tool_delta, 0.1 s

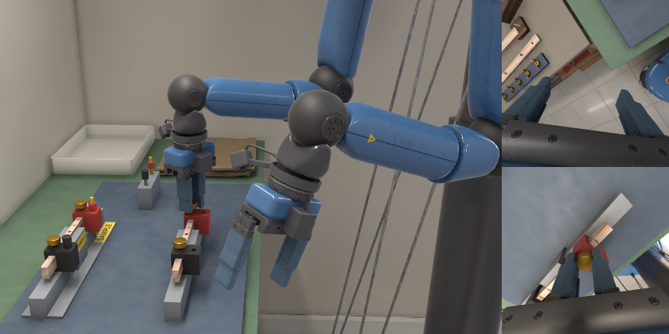R -116 480 1034, 0 100 0, 65 0 76, 22. L 7 408 651, -35 93 -15, 70 36 62, 94. Base. Camera 597, 0 36 93, 100 0 0

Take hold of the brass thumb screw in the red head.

R500500500500500504478 L500500500 B500500500
